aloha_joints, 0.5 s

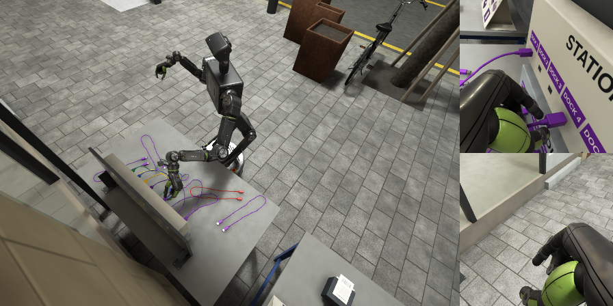R joints -6 33 43 123 50 -85 43, 402 -446 185, 41 45 -79, 74 -67 0, 18, tips 15 24 124, 15 70 125, 6 43 74, -10 40 66, -21 39 59. L joints 38 46 -13 79 -8 -90 126, 558 616 202, 65 36 -67, 49 -87 0, 4, tips 14 -33 124, 16 -59 125, 6 -44 70, -10 -41 61, -21 -39 55. Torso joints 458. Base. Camera 482 1131 1310, -26 -51 -82, -93 36 8
[0.662, 0.795, -0.231, 1.387, -0.132, -1.577, 2.208, 0.04, 0.014, -0.033, 0.124, 0.016, -0.059, 0.125, 0.006, -0.044, 0.070, -0.010, -0.041, 0.061, -0.021, -0.039, 0.055, -0.104, 0.572, 0.757, 2.149, 0.870, -1.477, 0.755, 0.19, 0.015, 0.024, 0.124, 0.015, 0.070, 0.125, 0.006, 0.043, 0.074, -0.010, 0.040, 0.066, -0.021, 0.039, 0.059, 0.458, 0.000, 0.000, 0.000]

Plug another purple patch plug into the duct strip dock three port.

[0.517, 0.807, -0.229, 1.490, -0.254, -1.477, 2.437, 0.15, 0.015, -0.026, 0.124, 0.015, -0.068, 0.125, 0.006, -0.044, 0.073, -0.010, -0.041, 0.064, -0.021, -0.039, 0.058, -0.104, 0.571, 0.756, 2.148, 0.869, -1.476, 0.755, 0.19, 0.015, 0.024, 0.124, 0.015, 0.070, 0.125, 0.006, 0.043, 0.074, -0.010, 0.041, 0.066, -0.021, 0.039, 0.059, 0.458, 0.000, 0.000, 0.002]
